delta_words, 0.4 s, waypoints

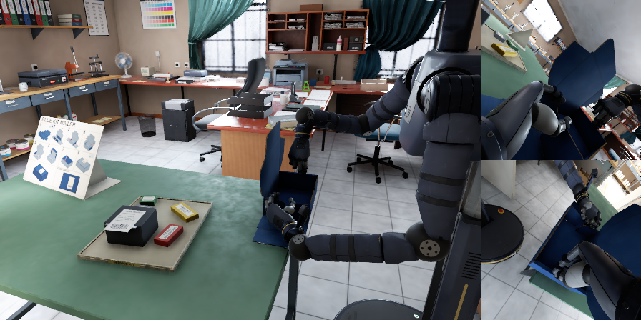R 242 518 1163, 6 98 19, -31 20 -93, 0, tips 13 41 124, 22 44 123, 6 48 123, -10 41 60, -21 40 55. L 142 529 959, 37 -1 93, 92 16 -36, 33, tips 18 -26 124, 24 -73 125, 8 -75 126, -10 -41 65, -21 -40 58. Base. Camera 1425, -1 37 93, 100 1 0

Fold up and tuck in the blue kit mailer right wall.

R down 14 away 7 tipaway 0 open 1t505529486i498493496m498491495r499502496l500502497 L right 2 up 6 near 3 tipnear 1 open 4t497505500i500500500m499501500r500500499l500500499 B500500500
